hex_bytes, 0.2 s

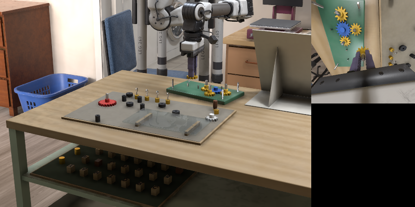R 130 505 1824, 0 100 0, -42 0 -91, 15. Base. Camera 604, 0 32 95, 100 1 0

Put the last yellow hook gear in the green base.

9F55EE81E7F58027B5FFF800800800
